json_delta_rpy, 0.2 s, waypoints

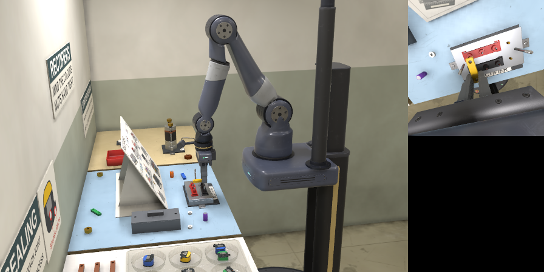R 335 11 88, 1 -1 -100, -2 -100 1, 13. Base. Camera 562 1568 771, -14 -94 -31, -99 15 -2

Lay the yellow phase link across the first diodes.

{"arm": {"position": {"x": 1.8, "y": 7.1, "z": -9.5}, "rotation": {"roll": 0.2, "pitch": 0.0, "yaw": 0.1}, "grip": 0.00}, "base": {"forward": -0.1, "left": 0.1, "turn_left": 0.0}}
